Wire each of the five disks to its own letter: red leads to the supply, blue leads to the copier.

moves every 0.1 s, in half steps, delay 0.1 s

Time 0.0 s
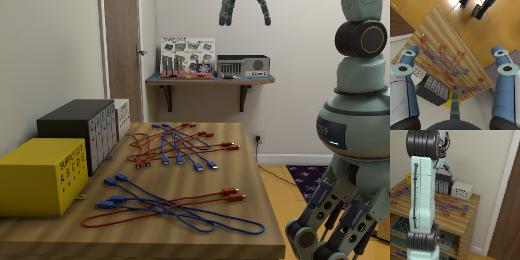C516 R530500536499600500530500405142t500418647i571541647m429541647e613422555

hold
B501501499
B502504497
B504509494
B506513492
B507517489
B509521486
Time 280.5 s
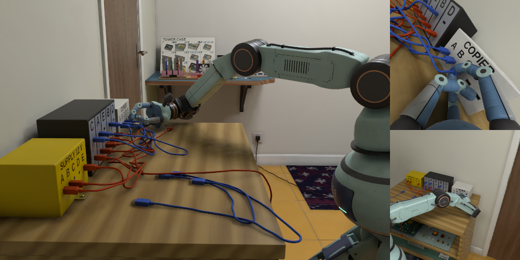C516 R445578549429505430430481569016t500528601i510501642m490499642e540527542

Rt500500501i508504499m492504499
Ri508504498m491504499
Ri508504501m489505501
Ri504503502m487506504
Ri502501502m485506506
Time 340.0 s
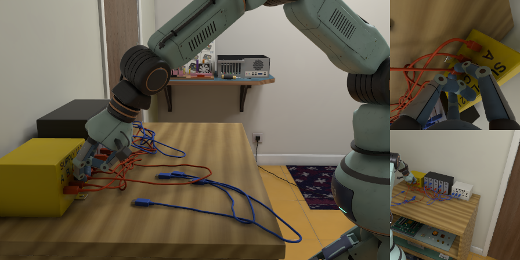C516 R440577429447585502415447502018t500528601i511501644m488500643e541481459

hold
Rt500500501i501502498m500502498
Rt500500499i508505499m492505499
hold
Ri508504499m491503499
Ri511504500m490503499
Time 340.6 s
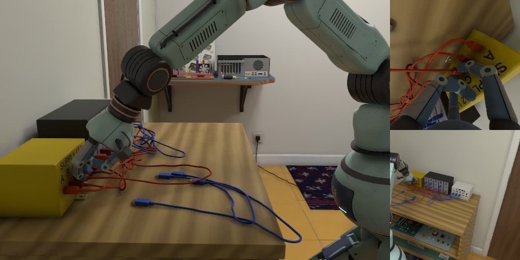C516 R440577429447585502415447502024t500528600i515505641m484504641e541481459

Ri512503502m487503500
Rt500500501i512501505m486502503
Rt500500502i506496504m487500505
Ri501492502m491497504
Ri500490501m494495503
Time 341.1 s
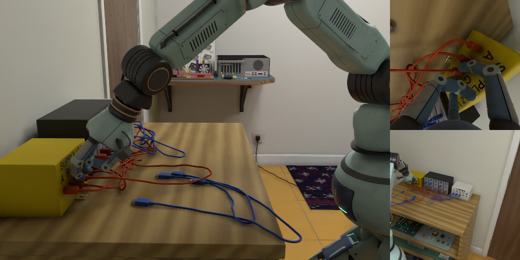C516 R440577429447585501415447502028t500528602i516506641m481505640e542481459

Ri500489501m495495503
Ri501492502m497495503
Ri505499504m496497503
Ri509508505m494500504
R502498501t500500499i510514504m491503504
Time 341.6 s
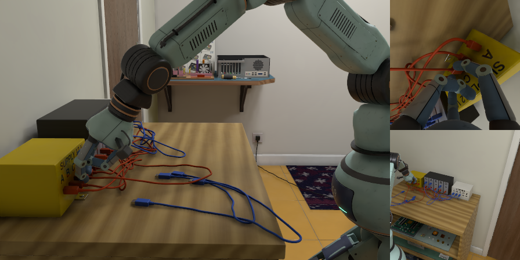C516 R440576429447585502415447502024t500528602i514497643m483502642e542481459

R506482500t500500498i506516502m489505504
R521468508500502496500i504514499m487507502
R540462524498504489500i504507499m490506500
R560472538496506477500t500500501i499497500m502502499
R573486549497508469500i496493502m510500501
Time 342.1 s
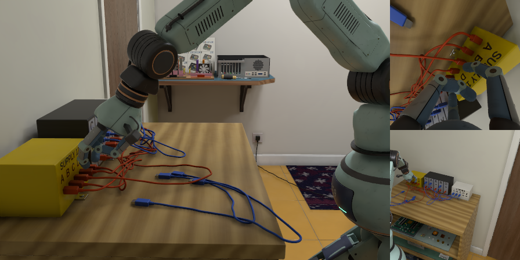C516 R447570432452588502412452504039t500528600i520515644m472509645e545475461

R579498556496510464500t500500502i494493502m511499501
R582502559495510462500i495497501m509499501
R583502557495510462500i497499501
R579500556496510464500
R568500547497508469500m502500500
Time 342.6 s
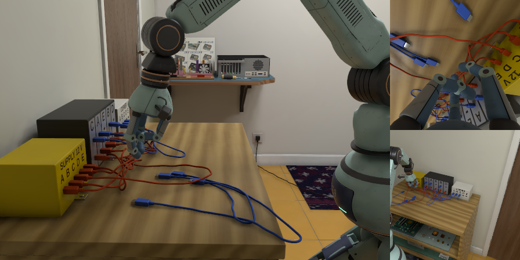C516 R469570448483598501402483514026t500528602i515508646m484508646e552467469

R549502534498506476500i499500500
R530502522499504485500
R514502509
hold
R500500500501500498500
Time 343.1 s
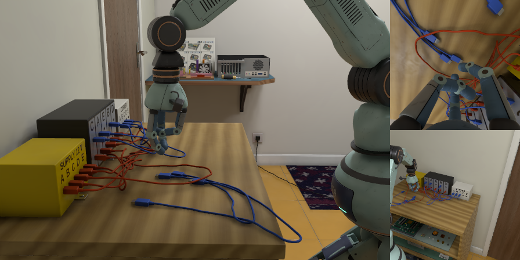C516 R479570454497600500402497518025t500528602i514508647m485508646e554465473

hold
hold
Ri504503500m497502500
hold
Ri504502500
hold
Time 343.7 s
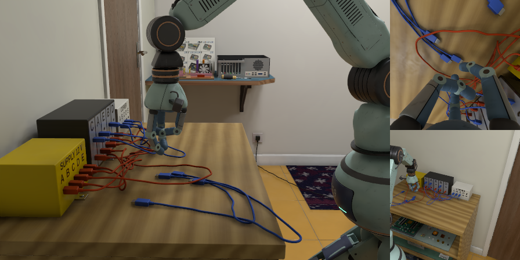C516 R479570454498600500402498518028t500528602i516510646m483509646e554465473

hold
hold
hold
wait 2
R498512499
R497528501
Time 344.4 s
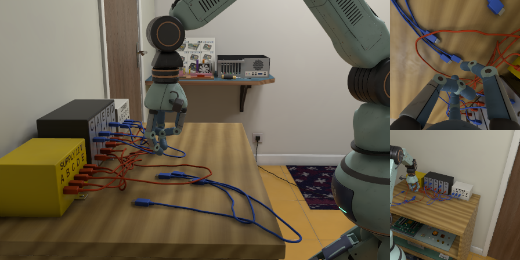C516 R479570454498600500402498518030t500528602i518510647m482510646e554465473

R497540503
R497546503498500499500
R497544501
R502538501
R503528499
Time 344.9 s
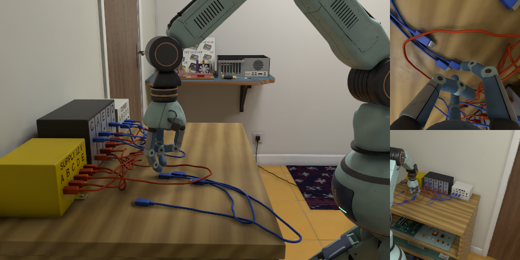C516 R479582455499600499402499518030t500528602i518510647m482510646e549469472

R503518499
R506510500
R510504502
R513502501
R514506497
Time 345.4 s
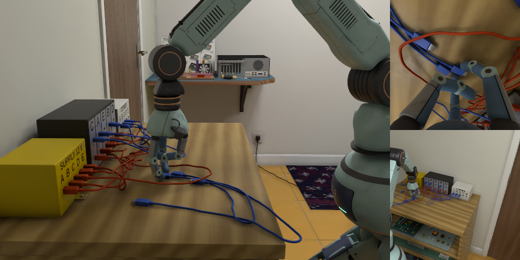C516 R480585455498600499402498518030t500528602i518510647m482510646e548470472

R510504497
Rm499501501
hold
Rm498500501
hold
